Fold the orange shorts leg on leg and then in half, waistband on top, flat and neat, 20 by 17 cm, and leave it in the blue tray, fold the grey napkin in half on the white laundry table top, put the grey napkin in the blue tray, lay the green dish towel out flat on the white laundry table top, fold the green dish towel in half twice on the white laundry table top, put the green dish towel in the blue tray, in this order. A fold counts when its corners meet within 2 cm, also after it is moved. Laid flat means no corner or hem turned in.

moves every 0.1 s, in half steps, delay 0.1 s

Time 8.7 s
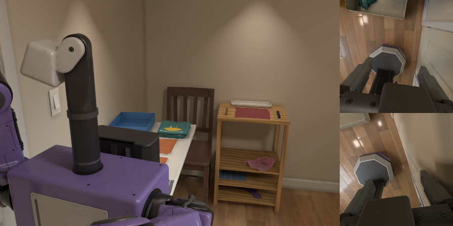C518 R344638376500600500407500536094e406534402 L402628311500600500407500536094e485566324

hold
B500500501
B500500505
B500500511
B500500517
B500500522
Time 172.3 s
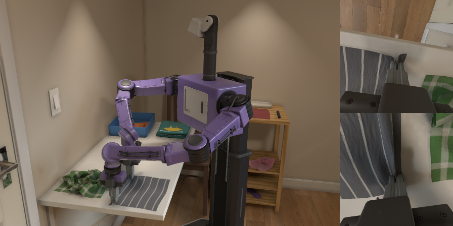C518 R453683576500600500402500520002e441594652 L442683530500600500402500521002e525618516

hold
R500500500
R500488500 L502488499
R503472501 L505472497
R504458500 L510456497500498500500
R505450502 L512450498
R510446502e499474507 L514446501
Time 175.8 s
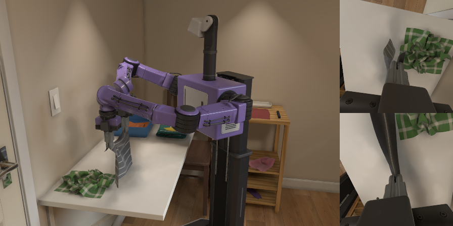C518 R447631597500600500402500520002e445568680 L437631550500600500402500520002e515590521

hold
hold
hold
hold
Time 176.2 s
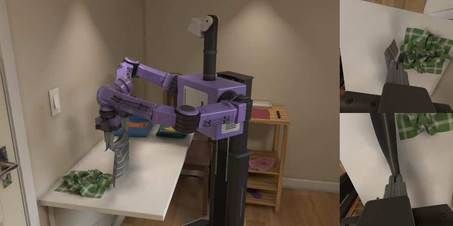C518 R447631597500600500402500520002e445568680 L437631550500600500402500520002e515590521

hold
hold
hold
hold
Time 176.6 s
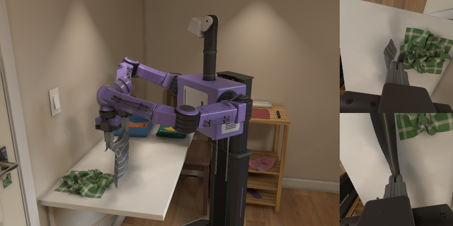C518 R447631597500600500402500520002e445568680 L437631550500600500402500520002e515590521

hold
hold
hold
hold
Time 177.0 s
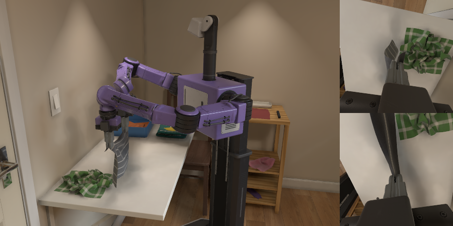C518 R447631597500600500402500520002e445568680 L437631550500600500402500520002e515590521

R501514502e496514500 L499514498
R504528503 L501528497
R512532501 L511532494501500502500
R521526498502500504500 L521526493500500504500
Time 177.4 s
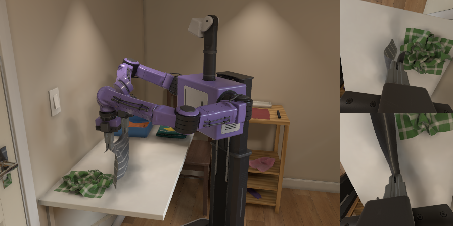C518 R447633597500600500402500520002e444569680 L437633550500600500402500520002e515591521

R531520495501500506500 L529518491501500506500e531528464
R535516493501500506500 L537516492501500506500e530532466
R535516493501500506500e498496483 L537516492e530528466
R533516494 L535516493500500504500
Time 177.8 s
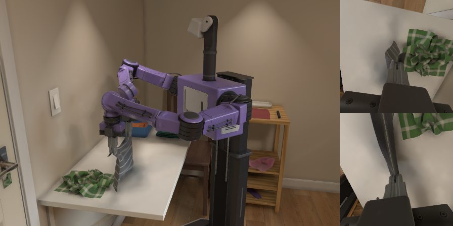C518 R451637596497600500402497520002e444570679 L441637548497600501402497520002e519596516

R534520496503500505500 L532520492500500504500
R533518494501500506500 L532520492501500506500
R535520493501500506500 L534520491501500506500
R536522495501500506500 L535522493501500506500
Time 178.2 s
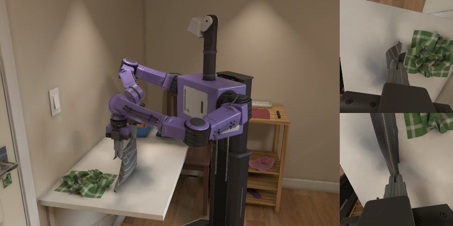C518 R456640595494600501402494520002e444569675 L447640547494600501402494520002e524600510

R536522495 L533520494501500506500
R534522496503500505500 L533522494
R535524493 L535526493
R537530492501500502500e498510470 L537530492501500502500
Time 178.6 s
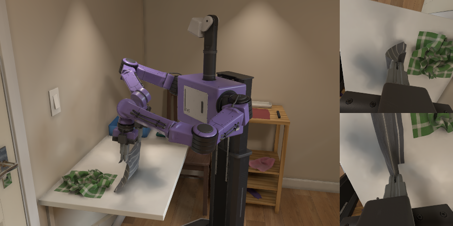C518 R462644594491600502402490520002e444568671 L453644546490600502403490520002e531604506

R537532492 L537534492
R537534494 L537534492
R536534495 L537536492
R537536494 L537534492
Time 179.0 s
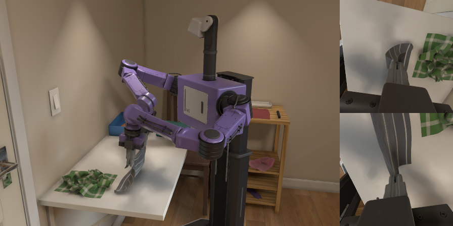C518 R468649593490599502403489520002e443569665 L459649545489599502403489520002e537608502

R535534493499500498500 L535536493499500498500
R535532493498500496500 L532534492498500496500
R533532494499500494500e496522480 L533534494499500494500
R533534494499500494500e494526480 L532532492499500494500
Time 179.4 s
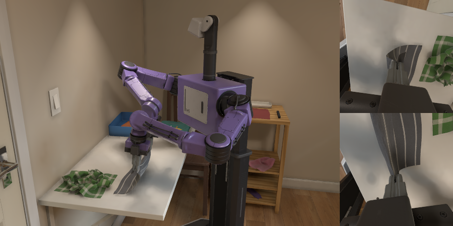C518 R475655591490600502402490520002e443571660 L465655544490599502403490520002e542610500

R531532495499500494500 L533532494499500494500
R531530495 L530530493499500494500
R523522497500500496500 L522522495
hold
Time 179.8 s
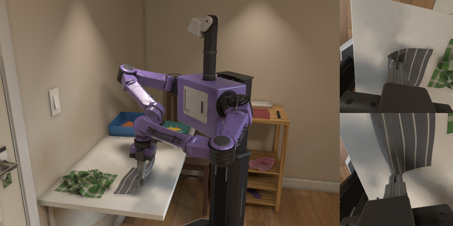C518 R480661590494600501402494520002e443575656 L470661543494600502402494520002e546612499

hold
hold
hold
R501508502499500498500 L498508501498498496500
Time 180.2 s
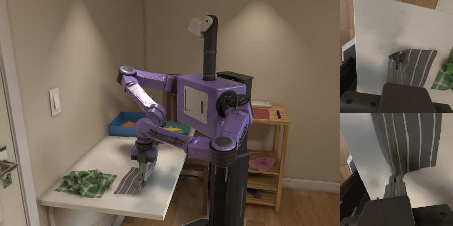C518 R481662590495600501402495520002e443576655 L472662542495600502402495520002e547612499

R500516504500500496500 L496516502497498495500e487510509
R498524505498500492500 L494524505496500493500
R495526507498500492500 L492526506498500492500
R489524506497500490500 L488524507497500490500
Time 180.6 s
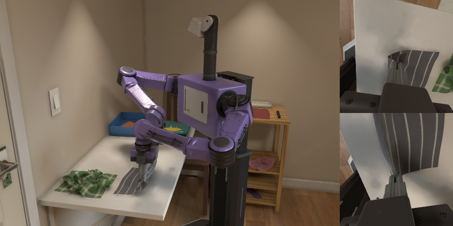C518 R482664590497600501402497520002e442578656 L471664543497600501402497520002e545614500

R484520508499500489500 L483520507497500490500
R480518508498500488500 L477518508497500490500
R476518510498500488500e491530539 L475518509497500490500
R471520509497500490500e494532535 L471520509497500490500
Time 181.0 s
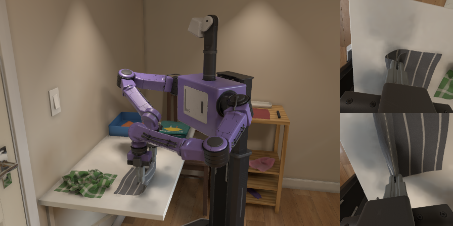C518 R479668591503600499402504520002e441582661 L469668544503600499402503520002e540614503

R468522508498500492500 L468522508497500490500
R465526507498500492500 L465524507498500492500
R463526508498500492500 L465526507498500492500
R466526509500500496500 L467526506
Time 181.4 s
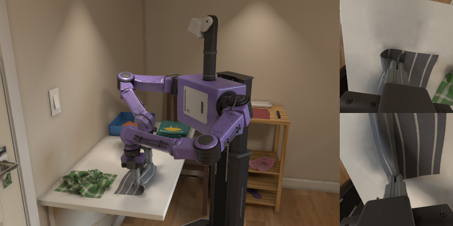C518 R474672593509600498402509520002e440587666 L463672545510600498402510519002e532614507

R468526508501500502500 L468526508500500500500
R470526507 L470526507501500506500
R471526506501500506500 L471526506502500508500
R475522504502500508500 L477522503501500511500
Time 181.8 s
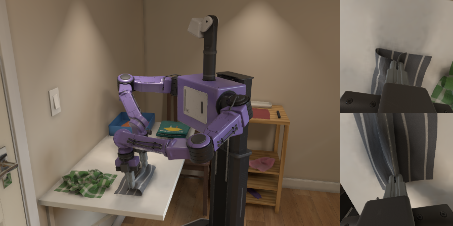C518 R468677594510599498402510519002e439589669 L458677547511599498403511520002e528616512

R480520506502500512500 L480518504502500512500
R484518504503500514500e499506494 L483518502501500515500
R486516503503500514500 L485516501503500514500
R492510502503500510500 L489512501
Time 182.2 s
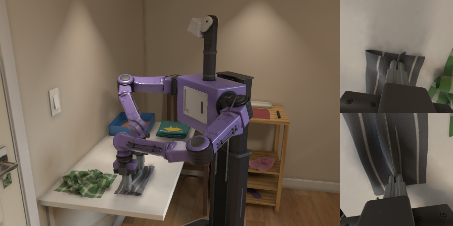C518 R464680595504600499402504520002e439590668 L454680547504600499402504520002e528619513

R494506501
hold
R498500501 L499502498498500501500
L501502497
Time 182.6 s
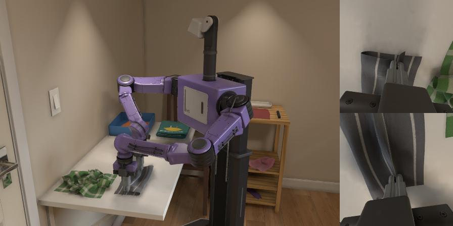C518 R463682595500600500402500520002e439591667 L453681548500600501402500520002e529620513

hold
hold
hold
R498500501500500500510 L499504498500500500510
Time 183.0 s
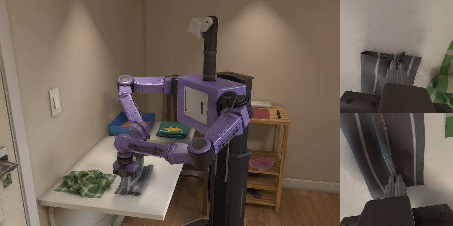C518 R463682595500600500402500520002e439591667 L452681548500600500402500520002e529620513

R496502502500500500515 L497504499500500500515
R496502500 L496502500
R494500501500500500509 L495498503500500500509
R494500501 L495498503
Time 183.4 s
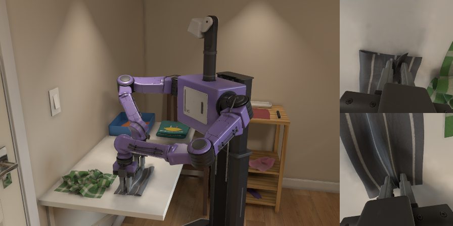C518 R463682595500600500402500520017e439591668 L452682547500600500402500520017e529621513

R494500501500500500509 L495500503500500500509
R494500501 L494500501
R496500500500500500509 L494500501500500500509
R496500502 L494500501
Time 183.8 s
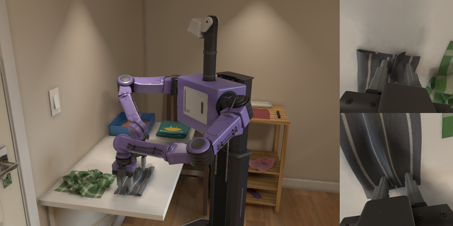C518 R462682595500600500402500520035e439591668 L451682548500600500402500520035e528621514

R496498502 L496498502
R496488502 L498488501
R500474500 L500474500
R502462499 L502464499
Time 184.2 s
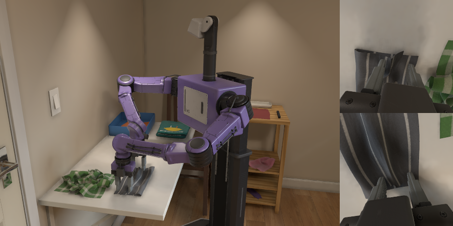C518 R461681596500600500402500520044e439591669 L450681548500600500402500520044e527620514

R504456500500500500504 L506458499500500500504
R515450499e502474504 L515450499
R525442500e502470504 L525442500e514478479
R534438500e503466501 L534436500e518478475
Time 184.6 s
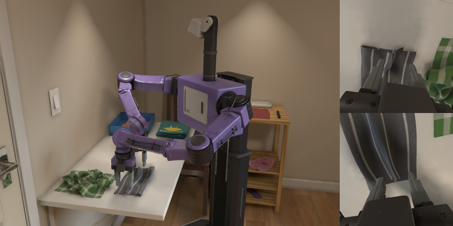C518 R462674596500600500402500520048e440586670 L451675548500600500402500520048e527617512

R537440501e506462499 L536438499
R527456499e504474498 L527456499
R513476500500500500503
L503494501
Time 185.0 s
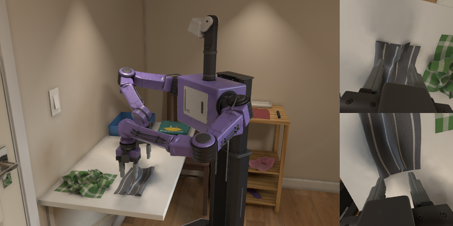C518 R467664596500600500402500520048e440580670 L457664548499600500402499520048e531613508

hold
hold
hold
hold
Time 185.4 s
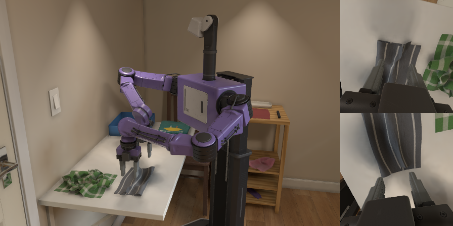C518 R467664596500600500402500520051e440580670 L457664548500600500402500520048e531612508

R490514498500500500482 L494512497500500500485
R480526497500500500465 L486526494500500500468
R471538497 L480536492
R469540496500500500482 L477540492500500500484
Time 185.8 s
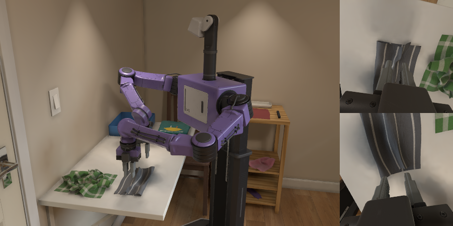C518 R466665595500600500402500520018e440581670 L456665548500600500402500520016e530613508

R471540497 L479540491
R473538496e497528499 L480538492
R481534499e498526496 L486534494
R488530499e498522501 L492530497
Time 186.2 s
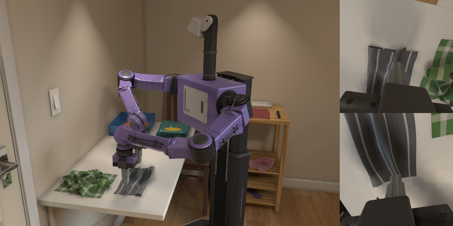C518 R461672595500600500402500520000e440585669 L452672546500600500402500520000e529615511

R496526500e499516498 L497528499
R498524501e499516498 L500526500
R497522499 L497522499
R496520500 L494520501
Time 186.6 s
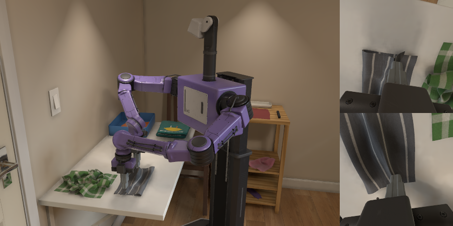C518 R460677595500600500402500520000e439588669 L451677546500600500402500520000e528618512

R494520501 L492518502
R492516502 L492516502
R493512504 L492512502
R491508505 L492508502
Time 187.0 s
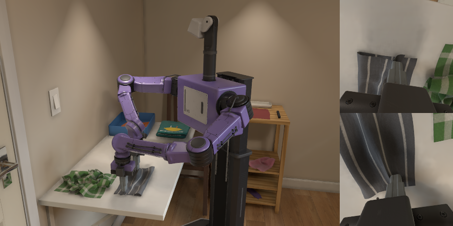C518 R459680595500600500402500520000e439590669 L450680546500600500402500520000e528620514

R489506506 L490506503
R488504507 L488504504
R489504506 L488504502
R490504507 L488504502
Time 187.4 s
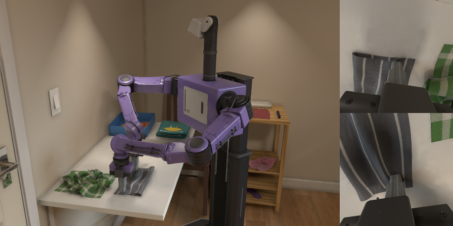C518 R457682596500600500402500520000e439591670 L449682546500600500402500520000e526620515

R490504507 L488504502
R489502506 L488502502
R489500506 L488500504
R488500507 L488500504
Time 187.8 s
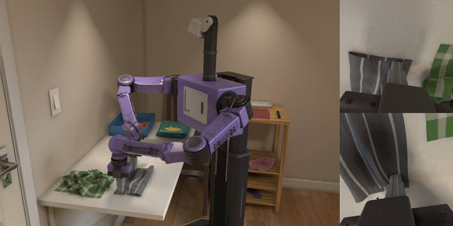C518 R455682597500600500402500520000e439591671 L446682547500600500402500520000e525620517

R488500507 L488500502
R488502507 L489500501
L492500502
L496500502
